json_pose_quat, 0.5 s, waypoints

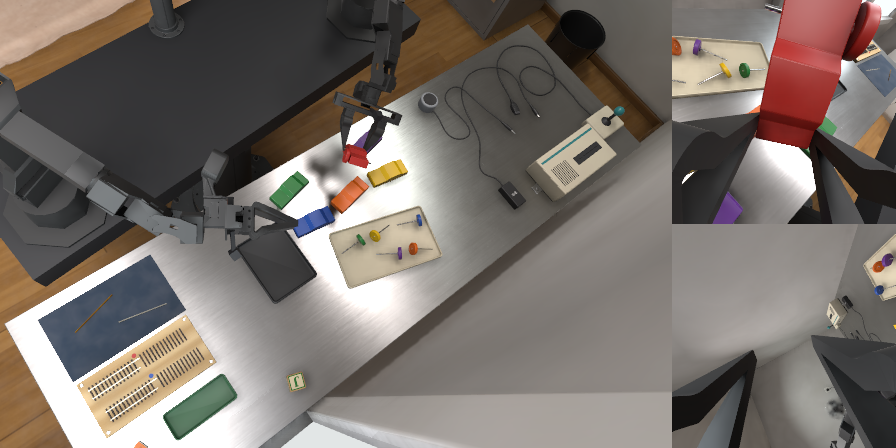R 488 -202 324, 63 77 -5, -23 13 -96, 47. L 403 75 149, 39 -67 -63, -79 -60 15, 40. Camera 662 -415 1057, -15 34 -93, 67 73 16
{"right": {"position": [0.488, -0.202, 0.324], "rotation": [0.673, -0.644, 0.333, -0.145], "gripper": 0.047}, "left": {"position": [0.403, 0.075, 0.149], "rotation": [0.249, 0.823, -0.372, 0.349], "gripper": 0.040}}

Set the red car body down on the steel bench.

{"right": {"rotation": [0.673, -0.644, 0.334, -0.145]}, "left": {"position": [0.373, 0.090, 0.113], "rotation": [0.224, 0.772, -0.570, 0.170], "gripper": 0.035}}
